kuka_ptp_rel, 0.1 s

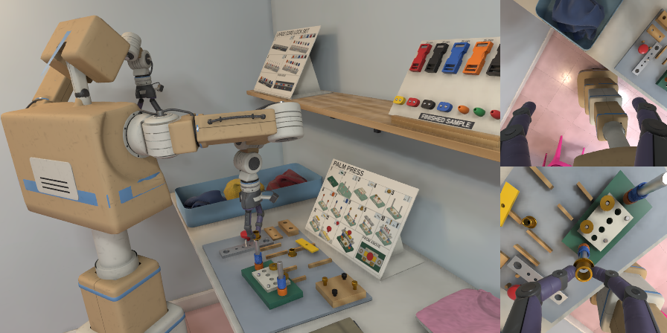R joints 93 55 -114 125 -71 -12 -29, 285 -333 923, 0 0 -100, -99 -11 0, 17, tips 0 -17 146, 0 17 146. L joints 139 11 -112 87 -84 48 -111, 377 159 1237, 0 0 -100, 0 -100 0, 126, tips 0 75 146, 0 -74 147. Torso joints 588. Base. Camera -624 -977 1497, 78 55 -30, 54 -83 -10

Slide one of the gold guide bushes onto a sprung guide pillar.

R: PTP_REL {A1 -0.23, A2 0.04, A3 -0.06, A4 -0.19, A5 0.18, A6 -0.18, A7 -0.26}
R: GRIP(2.7)
